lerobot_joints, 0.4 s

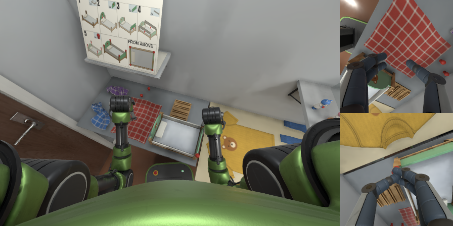R joints -4 -16 135 -25 -87 -145, 384 -243 141, 0 0 -100, -80 60 0, 0, tips 0 1 140, 12 0 144, -12 3 142. L joints -5 -3 129 -11 -88 -166, 461 209 172, 0 0 -100, 98 21 0, 42, tips 0 30 145, 12 -29 147, -12 -29 147. Torso joints 617. Base. Camera 93 -2 845, 47 -3 -88, -6 -100 0
{"right_j1.pos": -4.3, "right_j2.pos": -16.2, "right_j3.pos": 135.5, "right_j4.pos": -25.1, "right_j5.pos": -87.3, "right_j6.pos": -144.5, "right_grip.pos": 0, "right_thumb_x.pos": 0.0, "right_thumb_y.pos": 0.7, "right_thumb_z.pos": 140.1, "right_index_x.pos": 11.5, "right_index_y.pos": 0.5, "right_index_z.pos": 143.6, "right_middle_x.pos": -11.5, "right_middle_y.pos": 3.4, "right_middle_z.pos": 142.3, "left_j1.pos": -5.1, "left_j2.pos": -3.3, "left_j3.pos": 129.5, "left_j4.pos": -11.1, "left_j5.pos": -87.7, "left_j6.pos": -165.9, "left_grip.pos": 33, "left_thumb_x.pos": 0.0, "left_thumb_y.pos": 30.2, "left_thumb_z.pos": 145.2, "left_index_x.pos": 11.5, "left_index_y.pos": -28.7, "left_index_z.pos": 146.6, "left_middle_x.pos": -11.5, "left_middle_y.pos": -28.8, "left_middle_z.pos": 146.6, "t1.pos": 617.4, "forward.pos": 0.0, "left.pos": 0.0, "turn_left.pos": 0.0}

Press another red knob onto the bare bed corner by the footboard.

{"right_j1.pos": -4.2, "right_j2.pos": -16.7, "right_j3.pos": 134.0, "right_j4.pos": -25.2, "right_j5.pos": -85.8, "right_j6.pos": -143.8, "right_grip.pos": 0, "right_thumb_x.pos": 0.0, "right_thumb_y.pos": 25.9, "right_thumb_z.pos": 122.6, "right_index_x.pos": 11.5, "right_index_y.pos": -22.5, "right_index_z.pos": 130.0, "right_middle_x.pos": -11.5, "right_middle_y.pos": -18.6, "right_middle_z.pos": 131.6, "left_j1.pos": -5.1, "left_j2.pos": -3.1, "left_j3.pos": 129.6, "left_j4.pos": -11.1, "left_j5.pos": -87.9, "left_j6.pos": -165.9, "left_grip.pos": 33, "left_thumb_x.pos": 0.0, "left_thumb_y.pos": 30.2, "left_thumb_z.pos": 145.2, "left_index_x.pos": 11.5, "left_index_y.pos": -28.9, "left_index_z.pos": 146.6, "left_middle_x.pos": -11.5, "left_middle_y.pos": -28.9, "left_middle_z.pos": 146.5, "t1.pos": 616.5, "forward.pos": 0.1, "left.pos": 0.0, "turn_left.pos": 0.0}
